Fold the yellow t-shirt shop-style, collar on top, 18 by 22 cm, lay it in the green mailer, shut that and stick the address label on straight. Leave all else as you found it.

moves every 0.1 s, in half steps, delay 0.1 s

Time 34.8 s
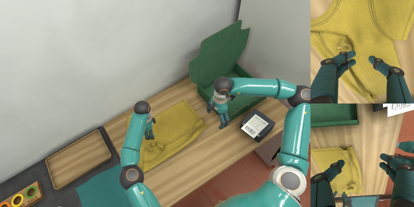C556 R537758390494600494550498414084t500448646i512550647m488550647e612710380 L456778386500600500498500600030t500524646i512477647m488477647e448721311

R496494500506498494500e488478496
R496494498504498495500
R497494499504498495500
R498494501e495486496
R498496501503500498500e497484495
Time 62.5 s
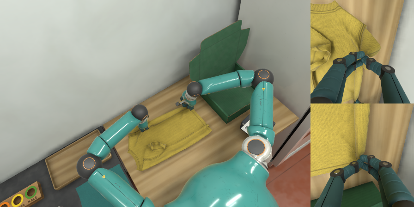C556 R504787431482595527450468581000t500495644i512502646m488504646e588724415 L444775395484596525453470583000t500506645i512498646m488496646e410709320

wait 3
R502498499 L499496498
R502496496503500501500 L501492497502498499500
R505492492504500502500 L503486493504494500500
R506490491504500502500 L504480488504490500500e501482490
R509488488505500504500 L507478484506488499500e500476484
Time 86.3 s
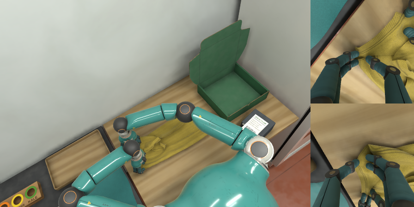C556 R429794377500600500595500531011t500486646i512514646m488514647e502729384 L443794347500600501529499596012t500515645i512486647m488486647e394719292

R504508502t500506500i500496500m500495500 L500506504t500495500i500505500m500505500
R504508500t500506499i500496500m500495500 L500506504t500495500i500506500m500505500
R503506501t500506499i500496500m500495500 Lt500495500i500506500m500505500
Rt500506499i500496500m500495500 Lt500495500i500506500m500505500
Rt500505500i500496501m500495500 Lt500495500i500507499m500506500
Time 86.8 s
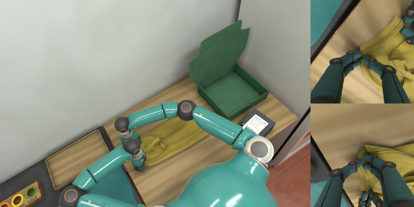C556 R430794378500600500595500531000t500493646i512508646m488508647e503729385 L443794349500600501529499596000t500509646i512493647m488492647e394719294

R500508500t500505500i500496500m500495500 L499506498t500500499i500507499m500506500
Rt500505500i500495500m500494500 Lt500498499i500502499m500503499
R498508501i500495500m500494500 Lt500487494i500509496m500511495
Rt500503499i500497500m500498499 L500506500t500476487i500516491m500518490
R500508500t500514493i500490496m500489495 Lt500470481i500521487m500524486
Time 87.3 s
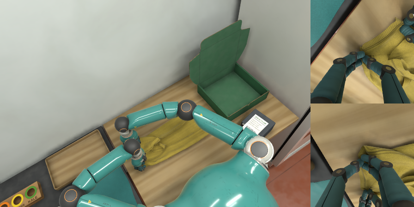C556 R430794378500600500595500531000t500495647i512505648m488505648e503728385 L443794348500600501529499596000t500507645i512500646m488494647e394719294

Rt500524485i500482490m500481490 Lt500472482i500519488
R498506501t500530479i500477486m500476486
Rt500526481i500479487 Li500517490m500523487
Rt500525482i500480488
hold
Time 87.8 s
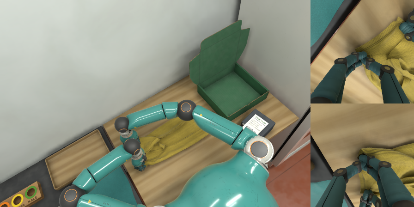C556 R429794377500600499595500531000t500501644i512501645m488501646e503729385 L443794349500600501529499596000t500505645i512502645m488494647e394719294

Rm500480488
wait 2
R501500502 L500502500
R502496503 L500496500500502500500
R505484504 L504486502501502502500
R508472505500498500500i500481489 L509474504505502504500
R509466506500496500500t500524483 L511468503505504504500
R509464506502496499500 L511464503505504504500
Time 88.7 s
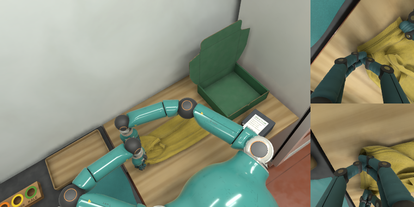C556 R431789379500600500595500533000t500503643i512499645m488499645e505725386 L445789349498600503531498595000t500504644i512502645m488494647e395717294

R507470503 L509472504504502502500
R505480501500498500500 L505482501503502501500
R504490502 L503490501501502502500
R501496502t500492503i500505502m500505502
hold
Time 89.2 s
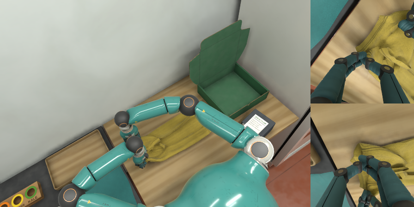C556 R432784379500600500594500534000t500502644i512500645m488500645e506723387 L446784350496600505533496594000t500504644i512502645m488494647e395715294

Rt500493502
hold
Ri500503501m500503501
Rt500495501
Ri500504501
Rt500495501
Ri500504501
Rt500496501m500503501
hold
Rt500496501m500504501
R497502499500510500500t500492502i500508503m500507502
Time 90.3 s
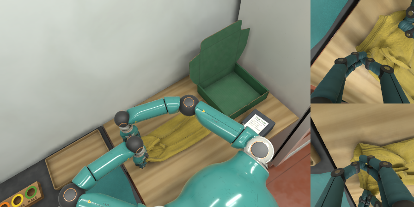C556 R432784379500600500594500534000t500499642i512501645m488501645e506723387 L446784350496600505533496594000t500504644i512502645m488494647e395715294

R495502499500522500500t500483502i500517503m500516502
R495502499500520500500t500475503i500522503m500521503
R495502499t500477502i500521502m500522502
R493504497t500488500i500512500
R493504497t500496500i500505500m500506500
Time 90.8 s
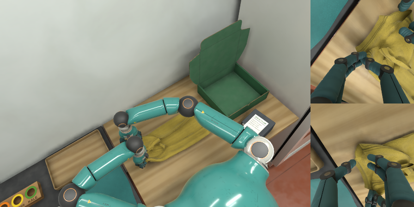C556 R431785379500600500597500523033t500474645i512524648m488524648e505723386 L446784350496600505533496594000t500504644i512502645m488494647e395715294

R493504497t500500501
R493504497t500501501m500499500
R493504497t500502500i500499499m500499499
R493504497
R495504499t500501500m500499499
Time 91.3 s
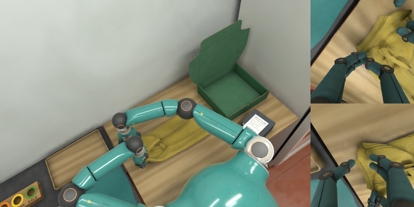C556 R429786378500600500597500523033t500474645i512524647m488524647e503724384 L446784350496600505533496594000t500504644i512502645m488494647e395715294

R495502499
Rt500501500
Ri500499500m500499500
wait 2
R506502499500498500500 L500502500503500501500
R514504496500494500500t500505499i500496499m500496499 L499506498507500503500
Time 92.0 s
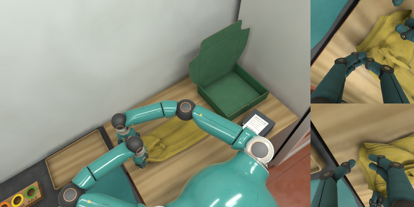C556 R428786378500600500597500523031t500475645i512523646m488523646e503724383 L446784350496600506533496594000t500504644i512502645m488494647e395715294

R517512494500488500500t500502500i500499500m500498500 L500510496510500505500
R517520494500484500500t500506499i500495499m500495499 L499512494514500508500
R511526495t500499501i500501501m500501501 L499512494511500507500
R504524500498496501500t500499501i500501501 L498508497508500505500
R500514500
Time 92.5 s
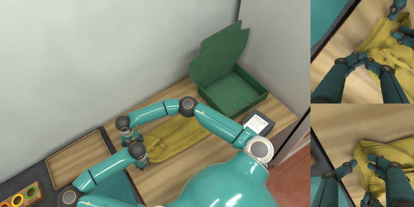C556 R432791376500600500595500532024t500479645i512520646m488520646e505726387 L446787349491598515533489594000t500504644i512502645m488494647e394716292

R498504501500500500500
hold
hold
hold
R500502500
R500506500
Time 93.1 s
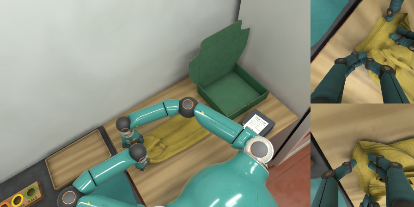C556 R432792377500600500595500532026t500478646i512521647m488522647e505727387 L445787349490598516533488594000t500504644i512502645m488494647e394716292

R502512499
R502512499
R500512500
R500510500
hold
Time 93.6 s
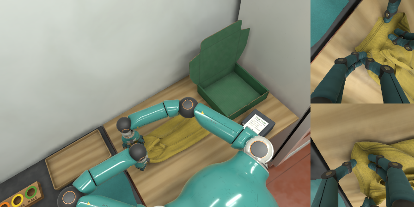C556 R432794376500600500595500532026t500478646i512521647m488522647e505728387 L445787349490598516533488594000t500504644i512502645m488494647e394716292

Ri500501500 L500502500
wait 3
Ri500501501
hold
hold
R500508500t500505500i500497501m500495500
Ri500496501
Rt500505500m500495500
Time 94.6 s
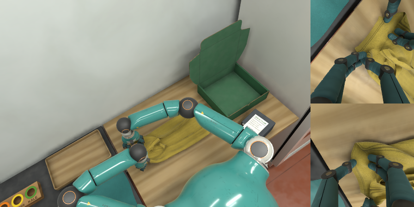C556 R432794377500600500595500532022t500480646i512520646m488519647e505728387 L446787349490598516533488594000t500504644i512502645m488494647e394716292

Rt500505500i500496500m500495500
Rt500505500i500496500m500495500
R497506499t500505500i500496501m500495500
Rt500505500i500496501m500494500
Rt500505500i500496501m500494500
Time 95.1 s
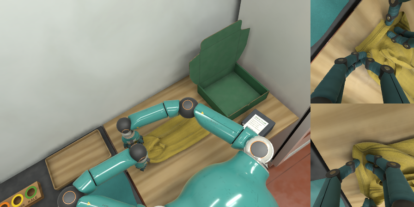C556 R432794377500600500595500532009t500487646i512515646m488513647e505728387 L446787349490598516533488594000t500504644i512502645m488494647e394716292

R500508500t500505500i500495500m500494500
Rt500505500i500495500m500494500
Rt500506499i500501500m500494499
Rt500507499i500501500m500493499
Rt500506497i500496499m500494497
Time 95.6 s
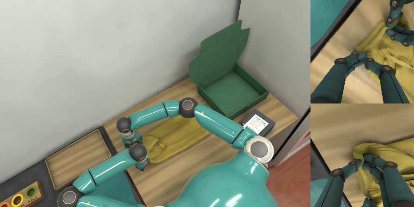C556 R432794377500600500595500532000t500493647i512513646m488507648e505728387 L446787349490598516533488594000t500504644i512502645m488494647e394716292

Rt500517491i500487496m500485493
R500506500t500526484i500479491m500477488
R500506500t500528481i500479490m500475486
hold
R500506500t500527482
R500508500
hold
Rm500476487
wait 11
R502504499 L500498500
R503498501 L501496502
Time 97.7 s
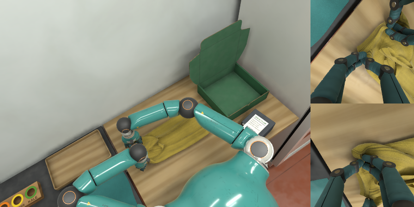C556 R432794377500600500595500532000t500495645i512507645m488506647e505728387 L446787349490598516533488594000t500504644i512502645m488494647e394716292

R505488504 L502492503500502500500
R508476505500498500500 L505486504
R509466506 L507482503501502502500e505486504
R509462506500498500500 L507482503499504503500e507482508
R509464506 L507484503
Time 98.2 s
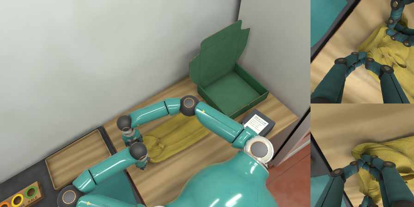C556 R434789378500600500594500533000t500495645i512507645m488506647e507724389 L447784349490598517535488593000t500504644i512502645m488494647e395713293

R508470505 L507486503
R505478504 L504490502500502500500
R504488502500498500500 L503494501
R503494501
hold
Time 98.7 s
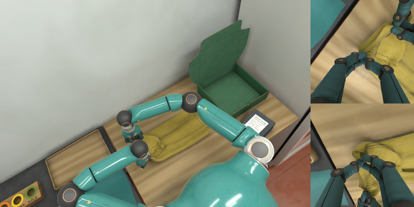C556 R435783379500600500594500534000t500495645i512507645m488506647e509721390 L448781350489598516537489592000t500504644i512502645m488494647e396712294

hold
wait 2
R501496502 L502494503
R505490504500498500500 L505488504498502501500
R514480508499496503500 L513476506498506504500
R521474511498496504500 L521468511499508505500
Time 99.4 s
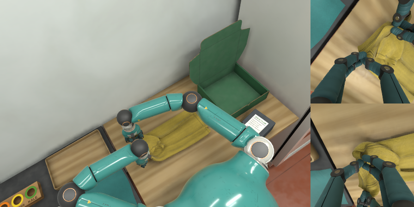C556 R436781379500600500594500535000t500495645i512507645m488506647e511720392 L449779350489598516538490592000t500504644i512502645m488494647e397710296

R527468514498494504500 L526462517499508505500
R531466516498494504500 L532460518497510507500
R535468519496494505500 L536462520496512509500
R539472521495492508500 L540464523495512510500
R541476522494490509500 L545468524493514511500e544468557
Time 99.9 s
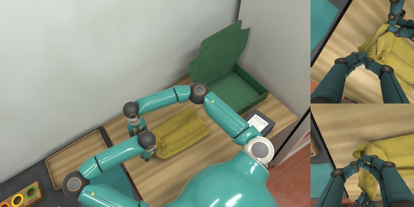C556 R444772383495600497591506540000t500495645i512507645m488506647e522715400 L457769355484598515547495588000t500504644i512502645m488494647e404704308

R542478523494490509500 L546472526494514513500
R541480522495492510500 L546476526494514513500
R539486521496494509500 L541480522493512511500
R528492516496496505500 L529488517495508508500
R515496510497496502500 L518494510499504505500
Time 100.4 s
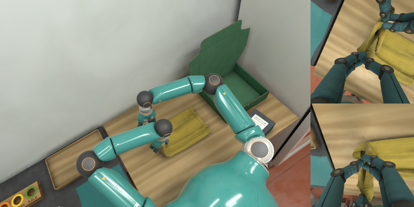C556 R455767389486599492587516547000t500495645i512507645m488506647e536715408 L468762361474596511557506582000t500504644i512502645m488494647e417698321

R505498504
L501498502
hold
hold
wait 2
B500497500
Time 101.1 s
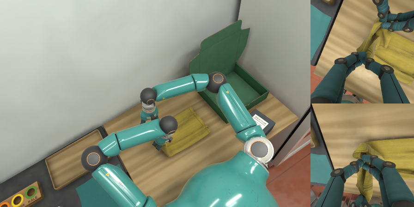C556 R456767390486599491586517548000t500495645i512507645m488506647e537715409 L469762362473596511558507581000t500504644i512502645m488494647e418698323

B500491500
R503500501 B500483500
B500476500
B500471500
B500469500
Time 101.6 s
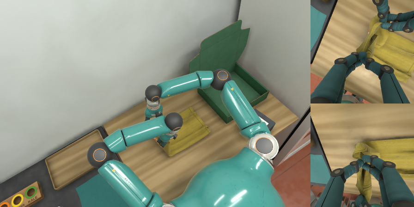C556 R464767395486599491586517547000t500495645i512507645m488506647e545715414 L478762367473596511558507581000t500504644i512502645m488494647e426698328

B500468500
B500469500
B500471500
B500476500
L499500498 B500483500
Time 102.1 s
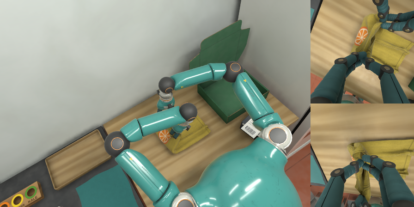C556 R478767404486599491586517547000t500495645i512507645m488506647e559715423 L491762376472595511558507581000t500504644i512502645m488494647e440698337

B500490500
hold
hold
hold
hold
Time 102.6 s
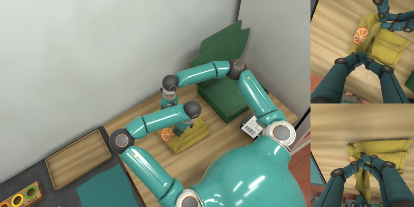C556 R479767405486599491586517548000t500495645i512507645m488506647e561715424 L493762377473596511558507581000t500504644i512502645m488494647e442698338

hold
hold
hold
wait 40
R504502502499500503500 L507502503499502503500
R509504504498498504500 L513506506496504505500
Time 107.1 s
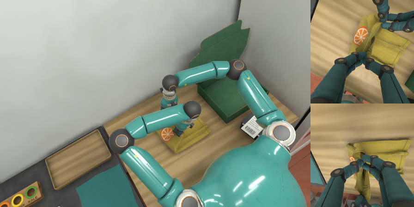C556 R480767405486599491586517548000t500495645i512507645m488506647e561715425 L493762377472595511558507581000t500504644i512502645m488494647e443698339

R519508507495496508500 L526510512492508510500
R522512510492494514500 L536514518489512513500
R529516513492492517500 L543520521487516517500
R530518515491492520500 L544524522485518518500
R526520512491492520500 L541526522485516518500
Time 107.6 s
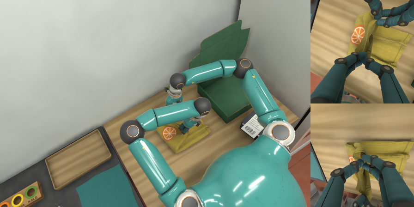C556 R485770407476596484581529551000t500495645i512507645m488506647e574721430 L502766381462592506564522574000t500504644i512502645m488494647e457699351

R525520511492492517500 L539526518487516517500
R521520508492494514500 L535528516488514514500e568502531
R520522506494494513500 L533528515488512512500e567492522
R518522506496494512500 L530528515489512509500e559502520
R516520507497494511500 L526530512489510509500e548518522
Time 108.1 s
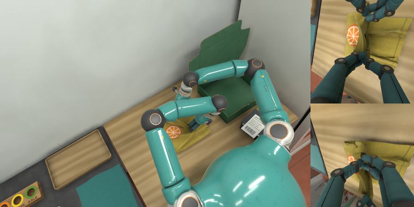C556 R491776410463590476572544553000t500495645i512507645m488506647e587728433 L511773386450586500569540561000t500504644i512502645m488494647e475700360

R513520506496494509500 L522528510489510509500e541526522
R512518504496494509500 L520526509490510506500m500524487e538520517
R511520503498496508500 L516526507491508505500e532520514
R509518504498496508500 L513524506491506505500
R505516504498496508500 L510520505491506505500
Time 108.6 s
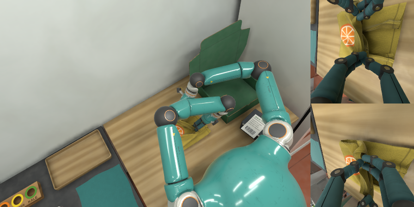C556 R494781411457586472566551556000t500495645i512507645m488506647e594733434 L517780388444582497570550551000t500504644i512502645m488494647e485707364

R504514502499496505500 L508518505493506504500e524504504
R503510501499498503500 L505512501497504502500e521492499
L503506501498502501500e515490498
R500502500 Le508492498
hold
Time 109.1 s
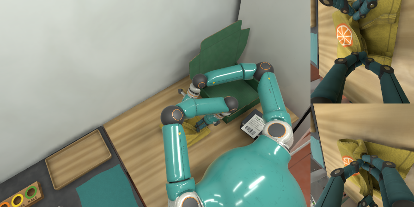C556 R495784411455584470563554557000t500495645i512507645m488506647e596735434 L518784389441581495570554546000t500504644i512502645m488494647e489706365

hold
hold
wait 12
R503500501499500503500 L500500500497500502500
R504500502497500507500 L500500500495500503500
R508500505494500509500 L501502502491500508500
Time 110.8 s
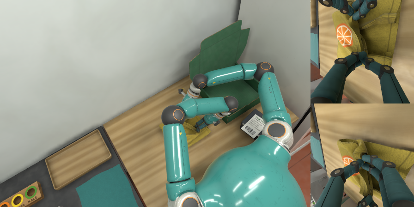C556 R495784411453583470561555556000t500496645i512507645m488506647e597735434 L518783389440580493570556545000t500504644i512502645m488494647e490706365

R510500508493498511500 L502502503488502512500
R511500510490500515500 L504502502485502514500e542506503
R511502510489500516500 L503500501483500515500e549502500
R511500510489500516500 L501500502484500517500
R511502510489500516500 L501502502486502516500e545512501
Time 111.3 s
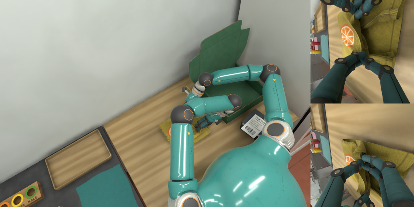C556 R498784413443573463553568551000t500496645i512507645m488506647e606740433 L518784389430570483562570536000t500504644i512502645m488494647e500709366

R511502510490500515500 L501504502487502513500e547510500
R511504510491500512500 L503502501487500513500
R508502509493500511500 L503504501488500512500e534514498
R507504508495500510500 L501504502492502510500
R505502504495500508500 L501502502492502507500e523504495
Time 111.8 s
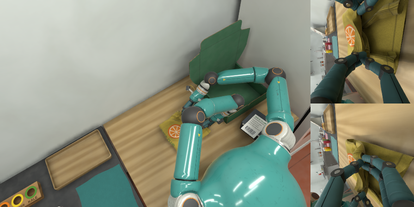C556 R500784416435563458544577546000t500496645i512507645m488506647e612745431 L518784390423559477553580527000t500504644i512502645m488494647e510712365

R503502501 Le521500496
R500500500498500501500 L500502500498500501500
R500500500
hold
hold
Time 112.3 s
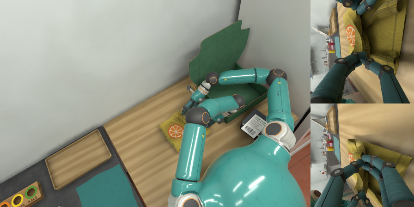C556 R501784416434561457543578545000t500496645i512507645m488506647e613746431 L518785390422557476552582525000t500504644i512502645m488494647e513712365

Rt500523485i500484492m500479489 Lt500478486i500514491m500521489
Rt500508494i500495497m500493495 L500500500501500502500t500493494i500500497m500507494
Rt500490500i500508501m500508499 Lt500511500i500485501m500492499
Rt500484501i500513502m500514500 Lt500517502i500484502m500487500
R503500501t500482502i500514502m500516501 L501498502t500519503i500482503m500486501
R504500502502500499500t500490501i500507501m500509501 L504500502t500510502m500491501
R507500503501502497500t500497500m500503500 L508500505502500499500t500503500m500497500
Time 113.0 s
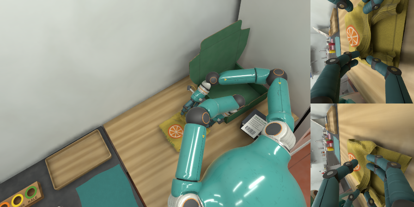C556 R501784416434561457543578545024t500478646i512520647m488520647e614746431 L519784390421557476551582525024t500522646i512482647m488480647e513713365

R509498506502502496500e504484500 L510498505502498496500i500498500
R512496509505500492500t500501500 L512496509506498491500
R515496510505500490500 L515496510510498489500
R519496512506500487500 L519494512512498488500
R522494513510500485500 L520492514512498486500
